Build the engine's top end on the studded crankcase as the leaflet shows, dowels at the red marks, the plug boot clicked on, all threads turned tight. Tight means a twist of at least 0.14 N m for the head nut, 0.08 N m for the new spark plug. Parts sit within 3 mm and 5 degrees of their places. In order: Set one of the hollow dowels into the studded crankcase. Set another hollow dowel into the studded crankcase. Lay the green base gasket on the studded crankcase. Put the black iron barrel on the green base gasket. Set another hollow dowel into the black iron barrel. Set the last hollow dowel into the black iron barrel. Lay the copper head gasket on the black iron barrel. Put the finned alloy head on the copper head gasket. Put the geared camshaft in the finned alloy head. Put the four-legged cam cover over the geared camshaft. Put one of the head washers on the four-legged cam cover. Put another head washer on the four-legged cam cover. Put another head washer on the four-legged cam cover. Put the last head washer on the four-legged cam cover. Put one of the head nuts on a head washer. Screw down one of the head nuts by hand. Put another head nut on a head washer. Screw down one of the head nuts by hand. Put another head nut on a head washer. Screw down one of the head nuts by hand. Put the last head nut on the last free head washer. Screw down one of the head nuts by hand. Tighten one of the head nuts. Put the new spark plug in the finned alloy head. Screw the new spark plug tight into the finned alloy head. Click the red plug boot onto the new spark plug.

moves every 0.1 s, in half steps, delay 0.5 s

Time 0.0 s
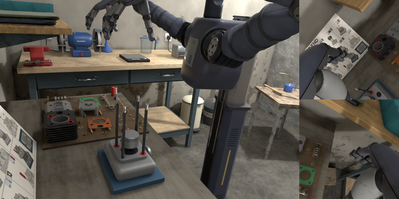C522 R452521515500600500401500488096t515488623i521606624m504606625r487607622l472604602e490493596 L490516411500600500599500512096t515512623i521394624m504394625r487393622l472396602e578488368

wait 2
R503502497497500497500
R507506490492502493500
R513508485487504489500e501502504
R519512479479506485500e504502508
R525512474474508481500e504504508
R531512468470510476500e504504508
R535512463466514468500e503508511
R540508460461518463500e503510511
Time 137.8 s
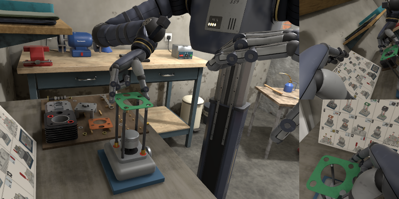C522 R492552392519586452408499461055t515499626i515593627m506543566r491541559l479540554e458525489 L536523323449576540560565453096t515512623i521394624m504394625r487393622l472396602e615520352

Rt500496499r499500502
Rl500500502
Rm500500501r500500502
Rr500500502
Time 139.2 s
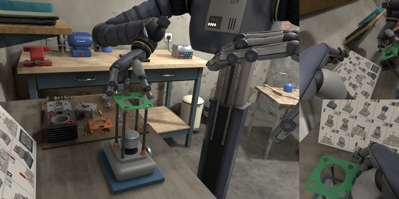C522 R492552392519586452408499461071t515488623i515605624m506543574r490541566l479539559e458525489 L536523323449576540560565453096t515512623i521394624m504394625r487393622l472396602e615520352

Rt500503501i500496501
Rt500504501
Ri500495501
Rt500506501i500493501
Rt500506500i500493500
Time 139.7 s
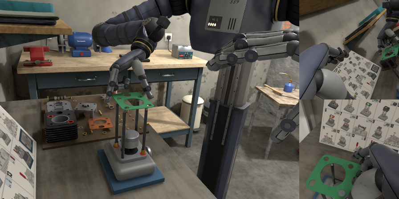C522 R492552393520586453409499459071t515488623i515605624m506543574r490541566l479539559e458525490 L536523323449576540560565453096t515512623i521394624m504394625r487393622l472396602e615520352

Ri500495500
Rt500504500i500496500
Rt500505500i500494500
Rt500506500
Rt500507501i500494501
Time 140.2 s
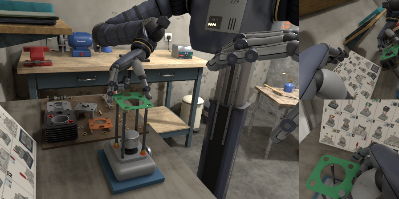C522 R492552392520586453409499459061t515494625i515597626m506543574r490541566l479539559e458525490 L536523323449576540560565453096t515512623i521394624m504394625r487393622l472396602e615520352

Rt500514501i500487501m500500497r500500497l500500497
Rt501521501i501480501
Ri501480500m500500497r500500497
Rt501521500i501480500m500500497r500500497l501501498
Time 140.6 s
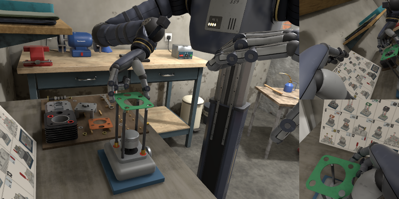C522 R492552392520586453409499459054t515499624i515592625m506543574r490541566l479539559e458525490 L536523323449576540560565453096t515512623i521394624m504394625r487393622l472396602e615520352

Rm500500497l501501498
Rm500500497r500500497l501501498
Rm500500497r500500497l500500498
R500498500
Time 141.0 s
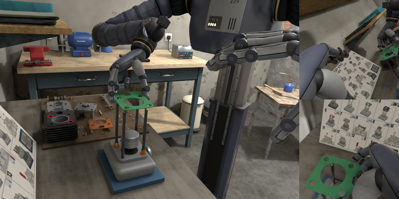C522 R492552392520586453409499459052t515500624i515591626m506543572r490541563l479539557e458525490 L536523323449576540560565453096t515512623i521394624m504394625r487393622l472396602e615520352

R499492504t500520500m500500497r500501497l500500498
R498488508
R494490513
R493496517500502500500m500501498r499501499l500501499
R495500511
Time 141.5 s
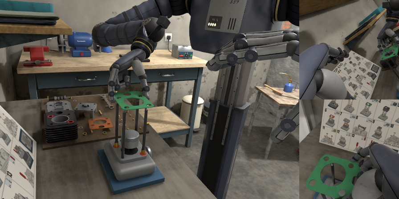C522 R492552392520586453409499459052t515501625i515591626m507543567r490541559l479540554e458525490 L536523323449576540560565453096t515512623i521394624m504394625r487393622l472396602e615520352

hold
R500500500
hold
R500502500
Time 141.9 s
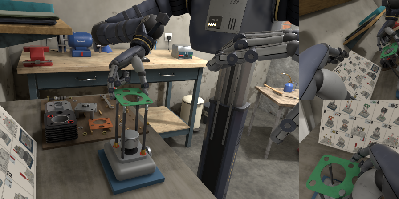C522 R491550394520586453409499459052t515501625i515591626m507543564r490541557l479541552e457524491 L536523323449576540560565453096t515512623i521394624m504394625r487393622l472396602e615520352

R500508500499502497500
R500518500
R500526500499502497500
R500534500
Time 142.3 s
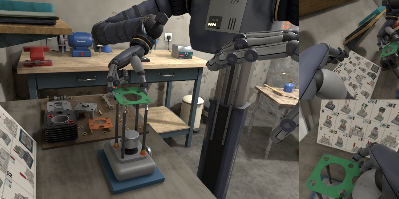C522 R491550395520586453408499460052t515501625i515591626m507544563r490542556l478542551e457524492 L536523323449576540560565453096t515512623i521394624m504394625r487393622l472396602e615520352

R500544500
R499554502e508516513
R501558503e509516511
R500560500e511518512
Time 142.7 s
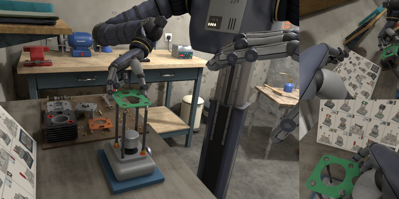C522 R491553395520585452408500461052t515501625i515591626m507544563r490542556l478542551e457525493 L536523323449576540560565453096t515512623i521394624m504394625r487393622l472396602e615520352

R500558500e512520510
R500558500e512520508
R500558500e512520508
R502556501e515520507
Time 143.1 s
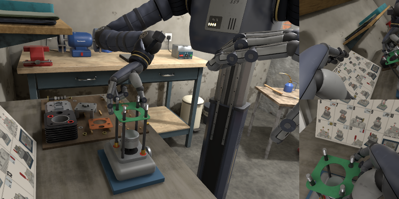C522 R491562395521585452408500461052t515501625i515591626m507544563r490542556l478542551e459529495 L536523323449576540560565453096t515512623i521394624m504394625r487393622l472396602e615520352

R501546503e511516505
R499532502
R499518502
hold
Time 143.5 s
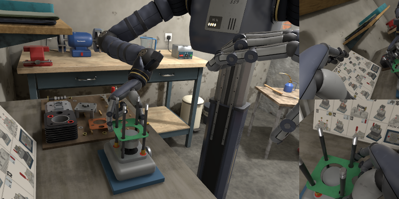C522 R491576395521585452408500461052t515501625i515591626m507544563r490542556l478542551e462533497 L536523323449576540560565453096t515512623i521394624m504394625r487393622l472396602e615520352

hold
hold
hold
R498500499497500501500
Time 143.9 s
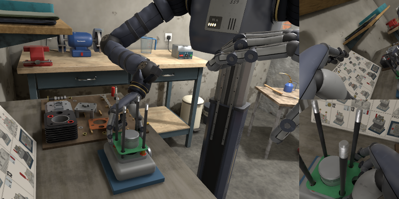C522 R491585395521585452408500461052t515501625i515591626m507544563r490542556l478542551e464537498 L536523323449576540560565453096t515512623i521394624m504394625r487393622l472396602e615520352

R498502499496498501500
R499506502
R501508503
R500512500
R500514500
R500512500
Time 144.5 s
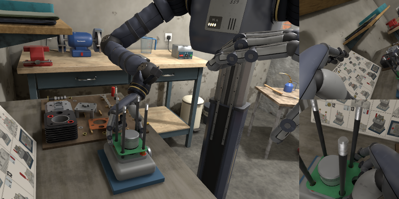C522 R491585395520585451408500461052t515501625i515591626m507544563r490542556l478542551e464537499 L536523323449576540560565453096t515512623i521394624m504394625r487393622l472396602e615520352

R500512500
hold
R500512500t500515500i500487500r500501499
R500512500t500505500i500496500r500501500
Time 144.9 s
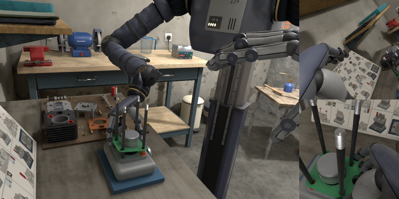C522 R491587395521584450408499460050t515501625i515589626m507544563r490542556l478542551e465538500 L536523323449576540560565453096t515512623i521394624m504394625r487393622l472396602e615520352

Rt500499500i500501500r500499500
Rt500498500i500502500r500499500
Rt499497500i499503500
Rt499497501i499502501
Rt499494500i499507500m500499505r500499502l500499501
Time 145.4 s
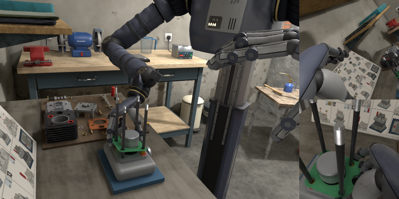C522 R491588395521584449408499460050t516501625i516588626m507544563r490542556l478542551e465538500 L536523324449576540560565453096t515512623i521394624m504394625r487393622l472396602e615520352

Rt499493499i500508500m500499506r500499506l501498506
Rt499498499m500500506r500499505
Rt500501500m500500506l500499502
Rm500500505r500500502l500500502
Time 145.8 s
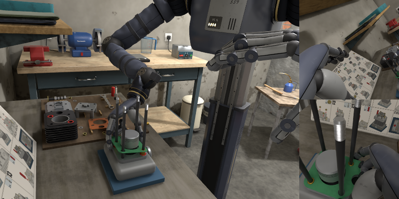C522 R491589395521584450408499460056t516497624i516592625m507544563r490542556l478542551e466538500 L536523323449576540560565453096t515512623i521394624m504394625r487393622l472396602e615520352

Rr500500502
Rm500500502r500500502l501499502
Rr500500502l500500502
Rr500500502
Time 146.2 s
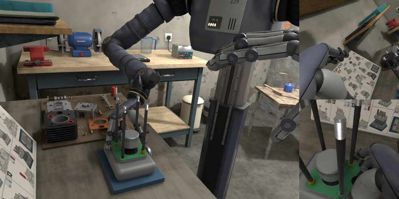C522 R491590395521584450408499460066t515491624i515601625m507543568r490540560l479540555e466538500 L536523323449576540560565453096t515512623i521394624m504394625r487393622l472396602e615520352

R500498500r500500502l500500501
R499490504
R497480510
R493470515
R493464515e486480512
R496470513e487480508
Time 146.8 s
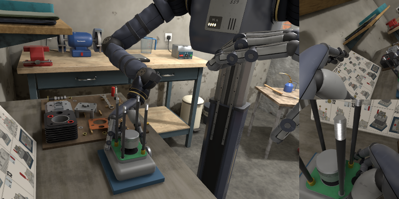C522 R491590395521584450408499460065t515493624i515601625m507543574r490540565l478539559e466538500 L536523323449576540560565453096t515512623i521394624m504394625r487393622l472396602e615520352

R497480510
R499490504
hold
hold
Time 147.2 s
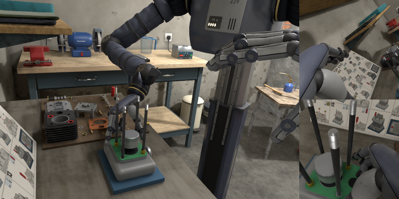C522 R490586397521584450408499460065t515493624i515601625m507543574r490540566l478539560e464537502 L536523323449576540560565453096t515512623i521394624m504394625r487393622l472396602e615520352

R500484500
R500466500
R500452500
R500446500
